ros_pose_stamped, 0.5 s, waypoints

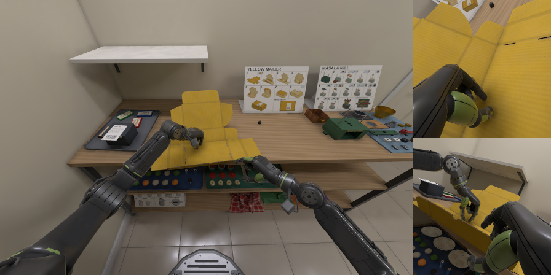R 414 -137 75, 35 61 -71, 66 37 65, 36, tips 15 12 124, 15 81 126, 6 44 74, -10 40 66, -22 39 60. L 601 43 20, 9 -8 -99, -77 63 -12, 5, tips 16 -32 125, 16 -60 126, 6 -44 75, -10 -40 66, -22 -39 60. Base. Head 0 43. Camera 103 -1 542, 73 0 -68, 0 -100 0
right_pose: {position: {x: 0.4138, y: -0.1366, z: 0.0751}, orientation: {x: 0.410, y: 0.829, z: 0.381, w: 0.021}}
right_gripper: {position: 0.0356}
right_thumb: {thumb_x: 0.0148, thumb_y: 0.0120, thumb_z: 0.1242}
right_index: {index_x: 0.0151, index_y: 0.0815, index_z: 0.1255}
right_middle: {middle_x: 0.0061, middle_y: 0.0438, middle_z: 0.0744}
right_ring: {ring_x: -0.0098, ring_y: 0.0400, ring_z: 0.0662}
right_little: {little_x: -0.0216, little_y: 0.0393, little_z: 0.0599}
left_pose: {position: {x: 0.6006, y: 0.0427, z: 0.0204}, orientation: {x: -0.428, y: 0.902, z: -0.057, w: 0.023}}
left_gripper: {position: 0.0051}
left_thumb: {thumb_x: 0.0159, thumb_y: -0.0318, thumb_z: 0.1251}
left_index: {index_x: 0.0155, index_y: -0.0602, index_z: 0.1256}
left_middle: {middle_x: 0.0062, middle_y: -0.0437, middle_z: 0.0746}
left_ring: {ring_x: -0.0102, ring_y: -0.0403, ring_z: 0.0662}
left_little: {little_x: -0.0216, little_y: -0.0389, little_z: 0.0599}
base: {forward: 0.0000, left: 0.0000, turn_left: 0.000}
head: {pan: 0.001, tilt: 0.751}

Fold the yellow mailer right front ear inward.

right_pose: {position: {x: 0.4490, y: -0.1965, z: 0.0184}, orientation: {x: 0.494, y: 0.742, z: 0.434, w: -0.129}}
right_gripper: {position: 0.0082}
right_thumb: {thumb_x: 0.0149, thumb_y: 0.0311, thumb_z: 0.1243}
right_index: {index_x: 0.0151, index_y: 0.0606, index_z: 0.1256}
right_middle: {middle_x: 0.0061, middle_y: 0.0438, middle_z: 0.0745}
right_ring: {ring_x: -0.0098, ring_y: 0.0400, ring_z: 0.0663}
right_little: {little_x: -0.0215, little_y: 0.0393, little_z: 0.0599}
left_pose: {position: {x: 0.5955, y: 0.0438, z: 0.0049}, orientation: {x: -0.429, y: 0.902, z: -0.051, w: 0.018}}
left_gripper: {position: 0.0236}
left_thumb: {thumb_x: 0.0187, thumb_y: -0.0140, thumb_z: 0.1271}
left_index: {index_x: 0.0156, index_y: -0.0609, index_z: 0.1256}
left_middle: {middle_x: 0.0061, middle_y: -0.0434, middle_z: 0.0750}
left_ring: {ring_x: -0.0105, ring_y: -0.0404, ring_z: 0.0662}
left_little: {little_x: -0.0214, little_y: -0.0387, little_z: 0.0602}
base: {forward: -0.0001, left: 0.0000, turn_left: 0.000}
